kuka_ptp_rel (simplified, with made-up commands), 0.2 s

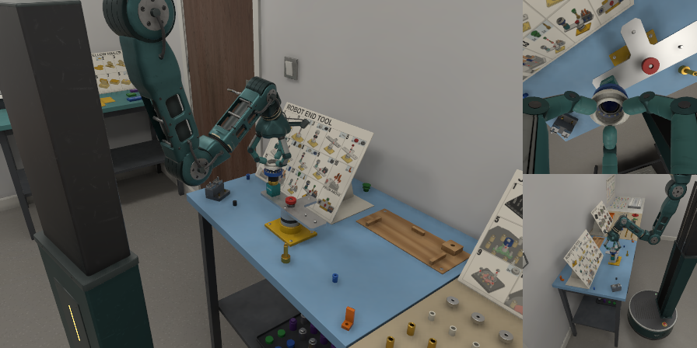R joints 4 6 120 13 -88 163, 452 -1 1039, 1 0 -100, -96 -29 -1, 36, tips 0 -27 136, 23 13 136, -23 13 136. Torso joints 844. Base. Camera -352 -721 1529, 65 62 -44, 69 -73 -2

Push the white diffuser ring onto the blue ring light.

PTP_REL {A1 -0.09, A2 -0.09, A3 -0.88, A4 0.04, A5 0.43, A6 -0.62}
GRIP(22.0)
